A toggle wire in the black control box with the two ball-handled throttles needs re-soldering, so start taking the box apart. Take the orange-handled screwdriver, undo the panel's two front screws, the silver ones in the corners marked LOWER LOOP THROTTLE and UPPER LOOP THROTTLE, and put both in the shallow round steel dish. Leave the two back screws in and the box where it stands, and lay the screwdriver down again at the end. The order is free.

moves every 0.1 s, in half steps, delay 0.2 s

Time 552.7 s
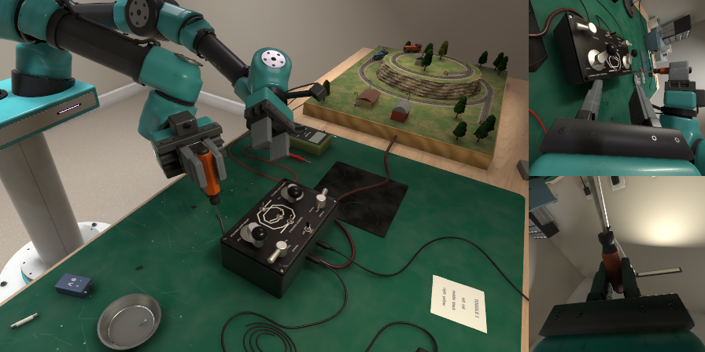C537 R489565342559488420579490560017 L510586386503540408438429467044

R508512509489442509500
R506512508491444510500
R505512510491446510500
R503512509489448507500
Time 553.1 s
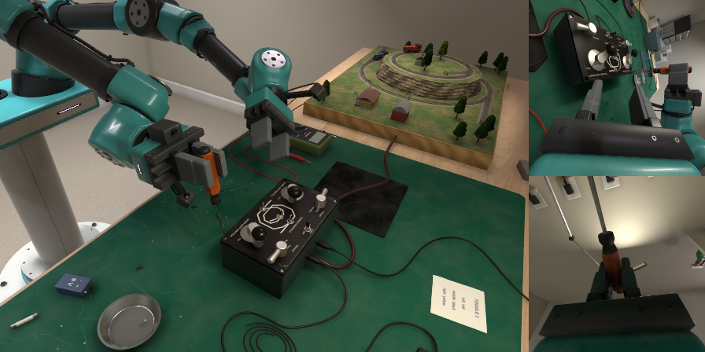C537 R490565344587486453547499588017 L510586386503540408438429467044

R503512511489448507500
R501512511489448507500
R501512511489450507500
R500512508489452507500
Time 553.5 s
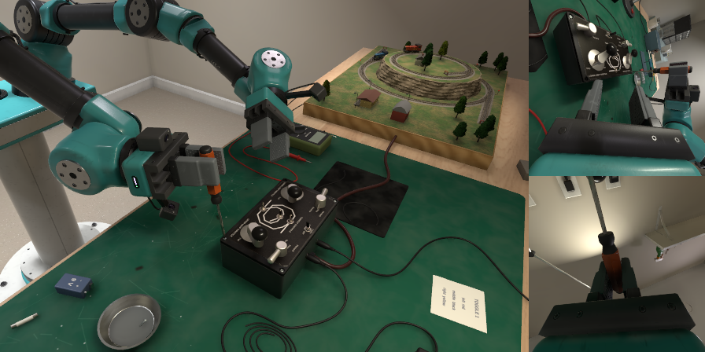C537 R491565346599488489512507599017 L510586386503540408438429467044

R499512510489450507500
R499512510490448505500
R497512510490446505500
R495512509490454505500
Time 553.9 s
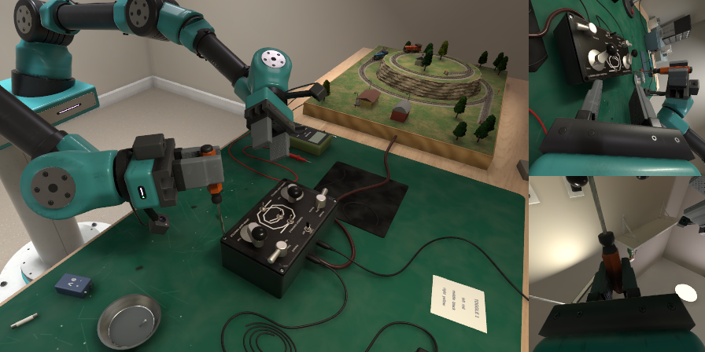C537 R491566347596492526475513596017 L510586386504540408438429467044

R496512507492466504500
R496504505495480503500
R499492504
R500488500502506501500
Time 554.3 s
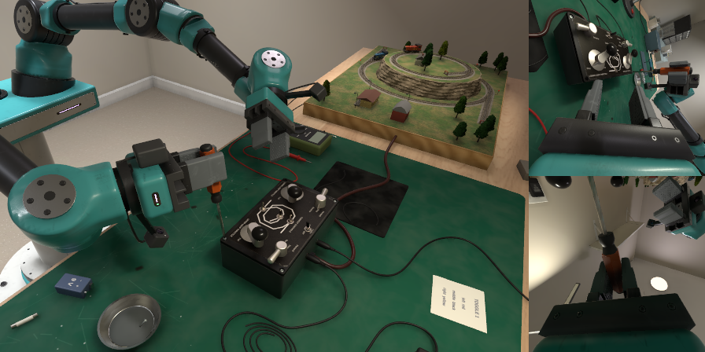C537 R490566349587497550451518586017 L510586386504540408438429467044

R503490497504518499500
R504494495505532497500
R504498493508544496500
R502498492509550497500
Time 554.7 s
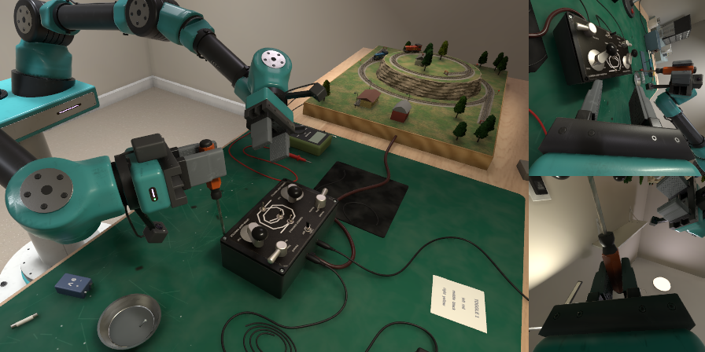C537 R491564348592494538463516592017 L510586386503540408438429467044

R502500492509550499500
R500500492509548499500
R500500492509548497500
R500500492508548496500
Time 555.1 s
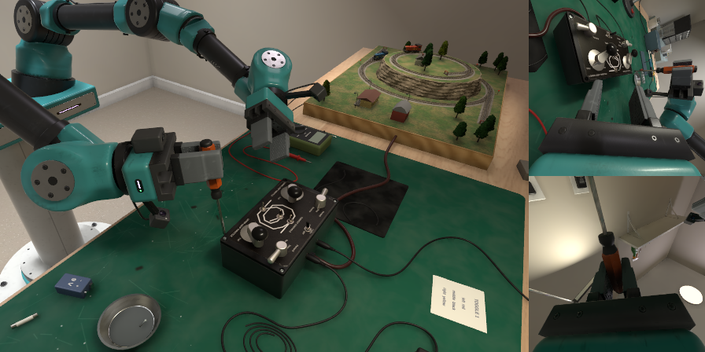C537 R491564346599490502499510600017 L510586386503540408438429467044

R499500491508550496500
R497500491509550497500
R498498493510550495500
R499498491510552495500
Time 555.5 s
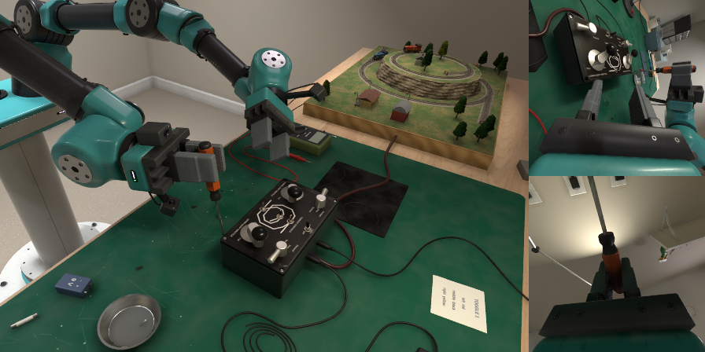C537 R490564344593487466535503594017 L510586386503540408438429467044

R497500491510554495500
R494500492512556495500
R494500494513558493500
R492502493513562493500
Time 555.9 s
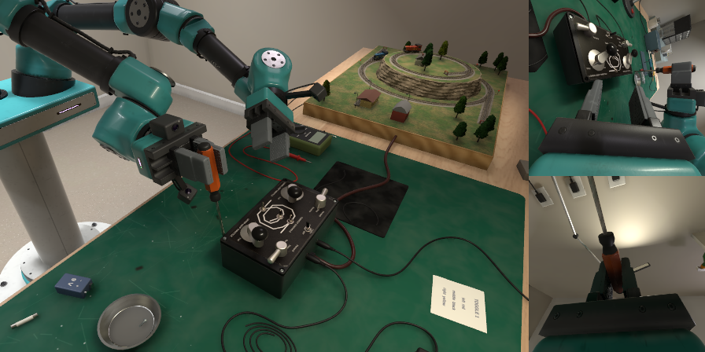C537 R490564342572488432568494573017 L510586386503540408438429467044

R492504493511564493500
R491504495510556495500
R492506500508546496500
R494508500505530497500
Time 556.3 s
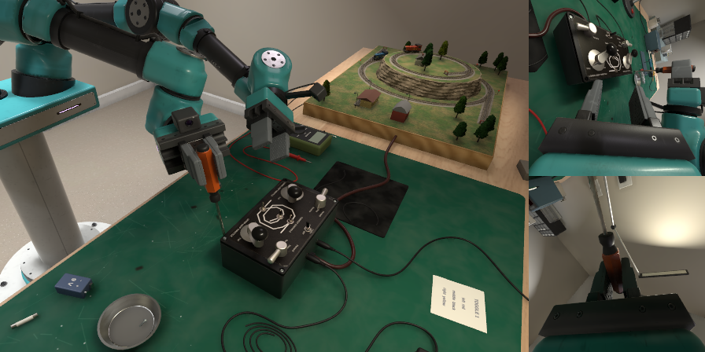C537 R488565341535493406592486535017 L510586386504540408438429467044

R498518499
R499516497
hold
hold
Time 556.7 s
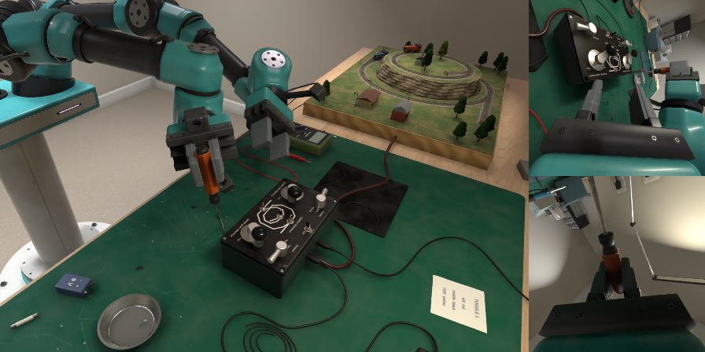C537 R487566341522495403596483523017 L510586386504540408438429467044

R501506498
R503498499
R501498498
R501500498
R501508498
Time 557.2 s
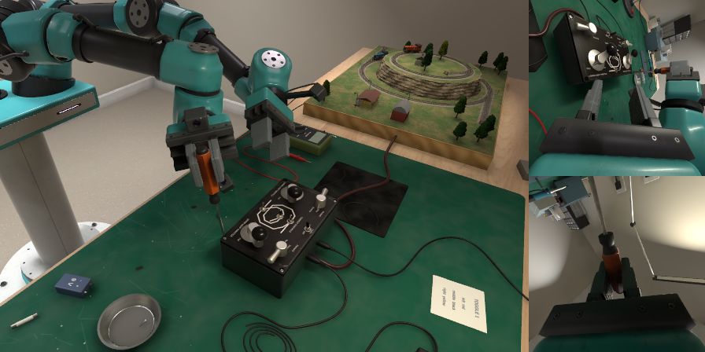C537 R487566341522495403596484523017 L510586386503540408438429467044

R501514498
R500512500
hold
hold
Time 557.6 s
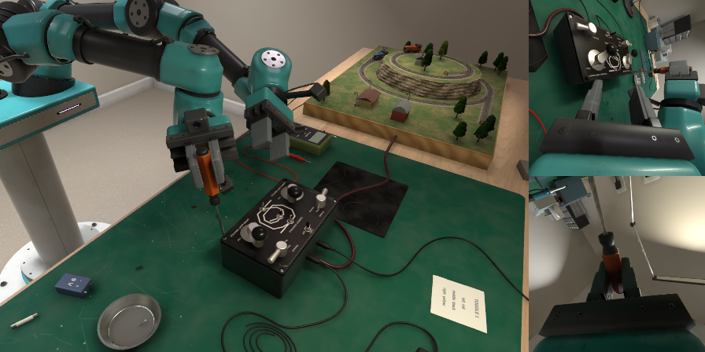C537 R487566341522494403596484523017 L510586386503540408438429467044

R504512501497488501500
R506512502493474502500
R508512502492458504500
R510512503491446508500
R509512505489440507500
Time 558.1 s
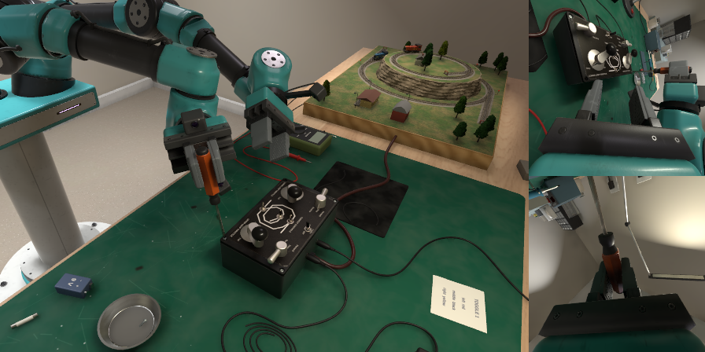C537 R488566341539490408591486540017 L510586386503540408438429467044

R509512505489438509500
R508512507489438509500
R508512509489440509500
R508512509489444509500
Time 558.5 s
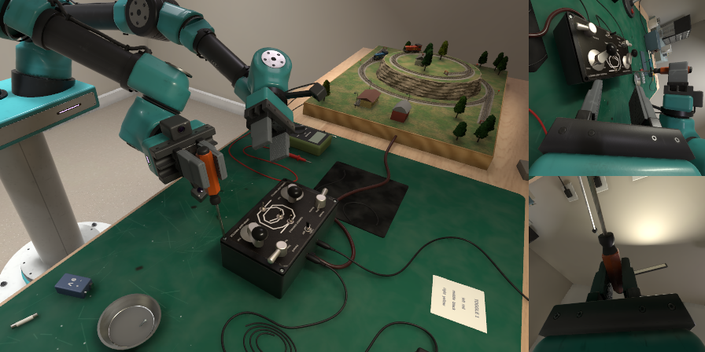C537 R489566342571486431568493573017 L510586386503540408438429467044

R505512510489448509500
R503512509489448507500
R503514509489450507500
R503514509489450507500
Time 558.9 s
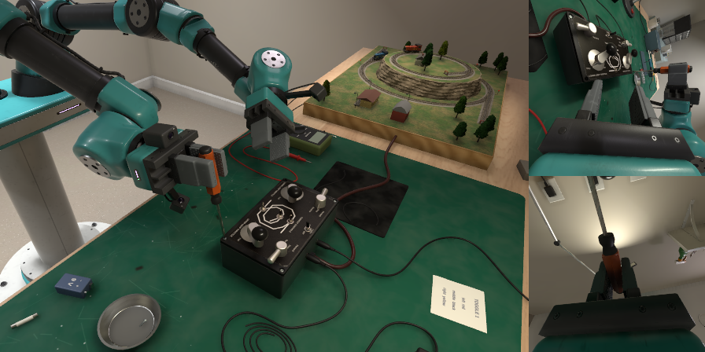C537 R491566344593485467534502594017 L510586386504540408438429467044

R501512509489450507500
R499512510489452507500
R499512510489452507500
R499512510489448507500
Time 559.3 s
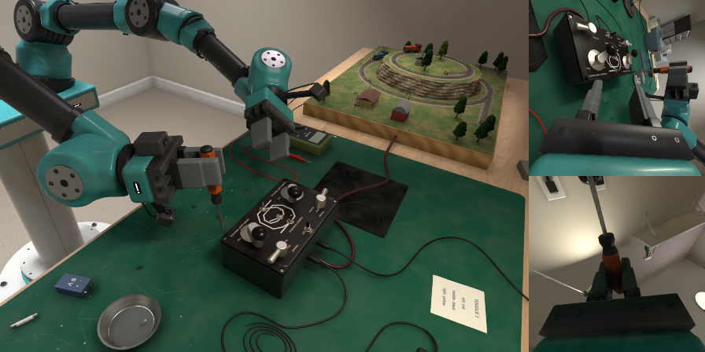C537 R491566346599488503498509600017 L510586386504540408438429467044

R497512510490446505500
R496514507490454505500
R496514507492466504500
R497506503495480503500
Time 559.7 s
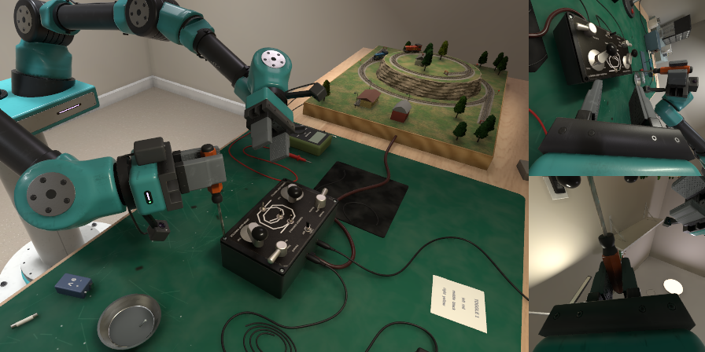C537 R491566348592493540462515591017 L510586386504540408438429467044

R499492502
R500488500500506500500
R501488498503520499500
R504494495507532498500
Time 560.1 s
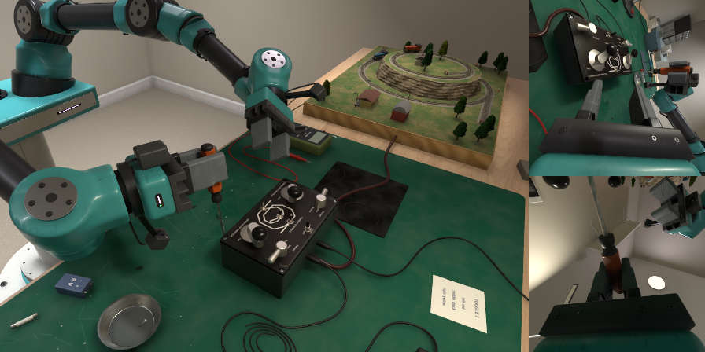C537 R491565349587496550452517586017 L510586386503540408438429467044

R504496493508544496500
R503500490508550496500
R502500492509548497500
R502500492509548497500
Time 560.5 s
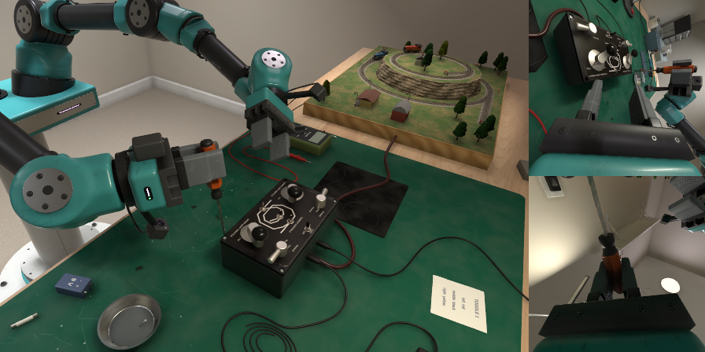C537 R491564347596491525477514596017 L510586386503540408438429467044

R500500492509550497500
R500500492509550497500
R499500491509548497500
R499498491509548497500
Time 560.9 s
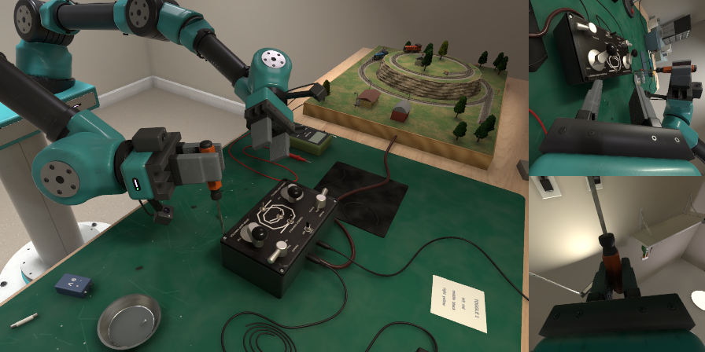C537 R491564345598487484517506598017 L510586386503540408438429467044

R499498491509550497500
R498498493510552495500
R496498492510556495500
R494500492510556495500
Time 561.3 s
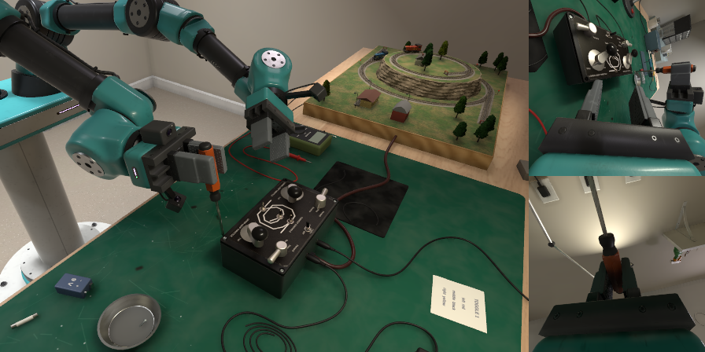C537 R490564343587487453547500588017 L510586386503540408438429467044

R494500492511558493500
R492502491511562493500
R491504495513564493500
R491506495510556495500
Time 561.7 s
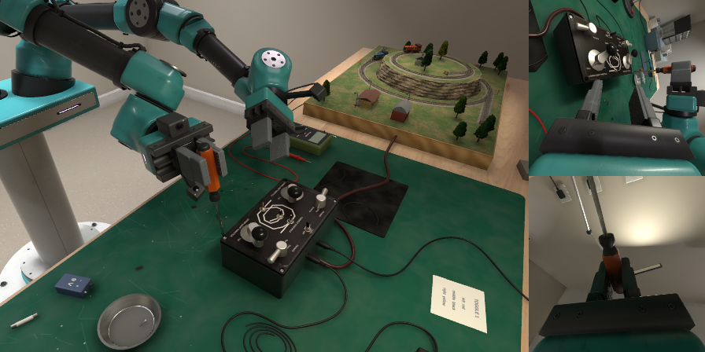C537 R489564341559488420580491560017 L510586386503540408438429467044

R494504500508544496500
R494508500506528495500
R496516499503512497500
R499516497500504500500
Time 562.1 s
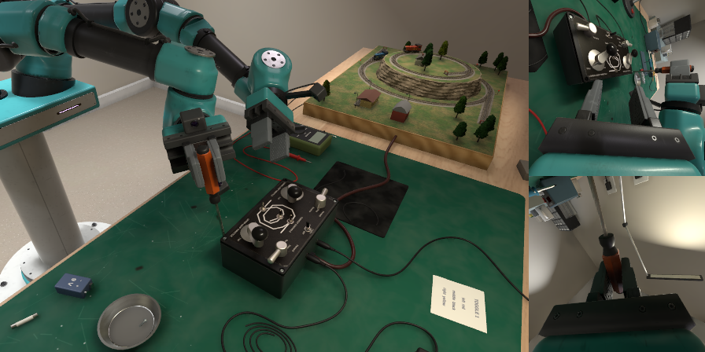C537 R487566341523494403596484524017 L510586386504540408438429467044

hold
hold
R503514499
R503506499
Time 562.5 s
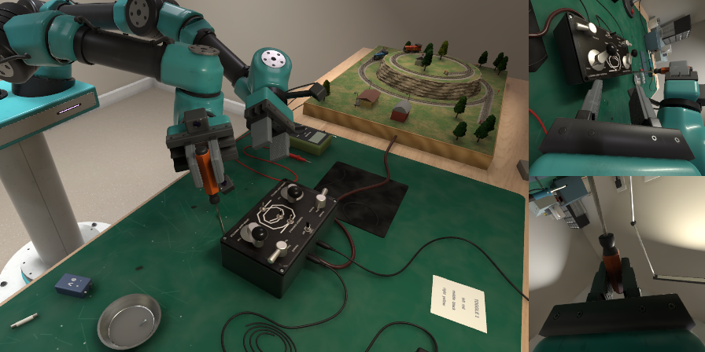C537 R487566341521494403596483522017 L510586386503540408438429467044

R501500498
R501498498
R501500496
R499508497
R498514499
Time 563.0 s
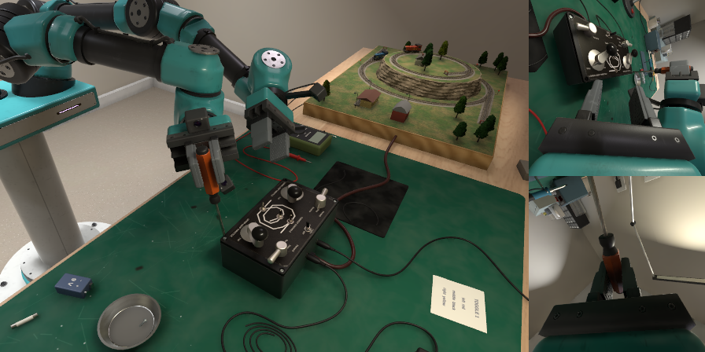C537 R487566341521494403596484522017 L510586386503540408438429467044

R500514500
hold
hold
hold
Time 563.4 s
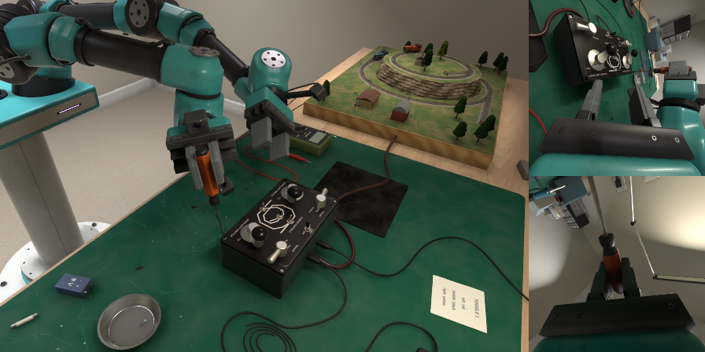C537 R487566341521493403596483522017 L510586386503540408438429467044

R504512501497486503500
R506512502492472504500
R508512502492458506500
R510512503489446507500
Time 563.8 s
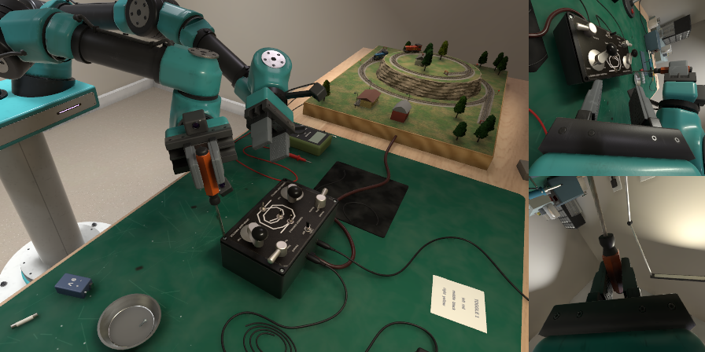C537 R487566341531491405593485532017 L510586386503540408438429467044

R511512504489440507500
R511512505489440509500
R510512507489438509500
R508512509489440509500
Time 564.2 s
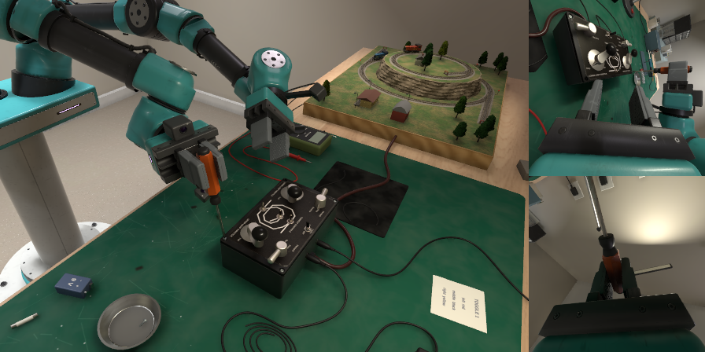C537 R489566342567486427572492568017 L510586386503540408438429467044

R506512508489442509500
R505512510487444508500
R505512510489446509500
R503512511489446507500
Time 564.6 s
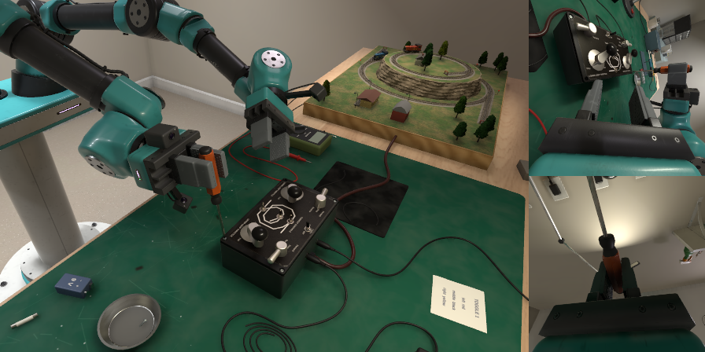C537 R491566344593484467533502594017 L510586386504540408438429467044

R503512511489446507500
R501512511489448507500
R501512511487448507500
R498512512487448507500
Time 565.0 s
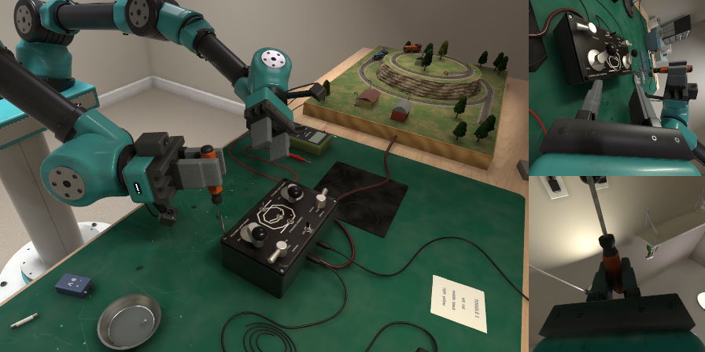C537 R491566346599487501500509600017 L510586386504540408438429467044

R497512510490448505500
R497512510490448505500
R498514508490458505500
R496510505492472504500
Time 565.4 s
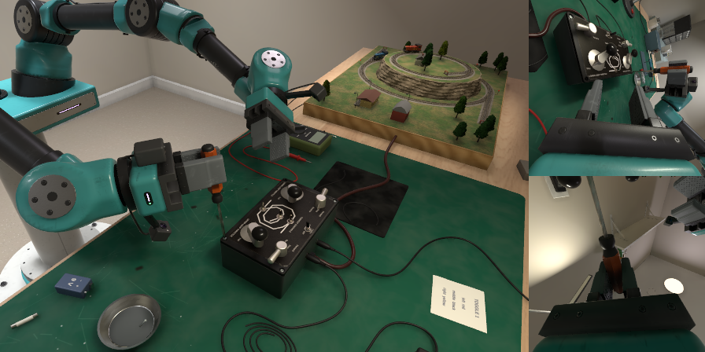C537 R491566348592492539463515591017 L510586386504540408438429467044

R497500503
R499490502
R501486498503510499500
R503490497505524497500
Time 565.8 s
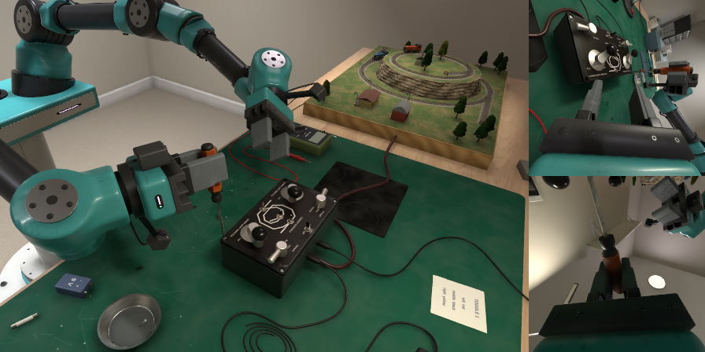C537 R491565349587495550452517586017 L510586386503540408438429467044

R504496495508538496500
R504500493509548497500
R503500490509552497500
R500500492509552499500
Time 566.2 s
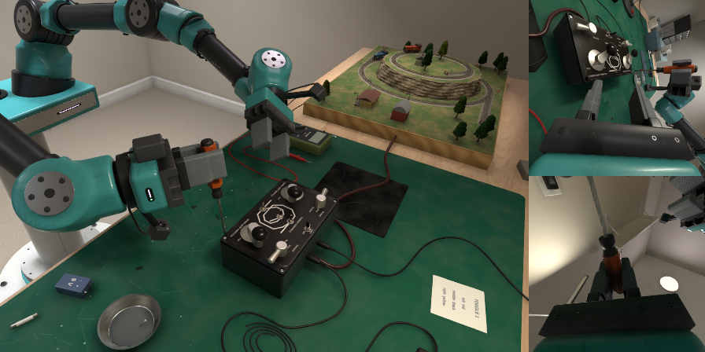C537 R491564347597489521480513597017 L510586386503540408438429467044

R500500492509552499500
R500500492509550497500
R500502492509548497500
R499500491509550497500
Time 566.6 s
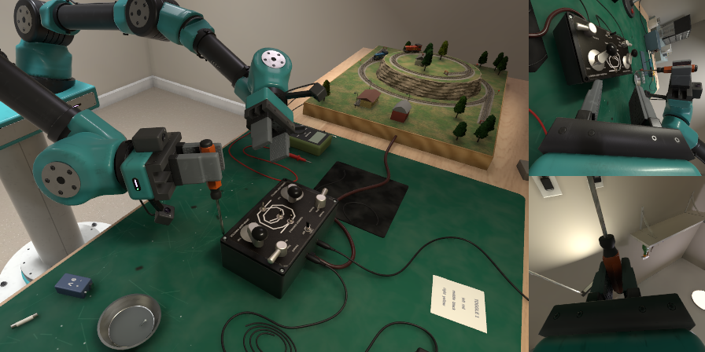C537 R491564345598486487514507599017 L510586386503540408438429467044

R499498491510552495500
R498500493510554495500
R497500491510556495500
R494500492510558495500
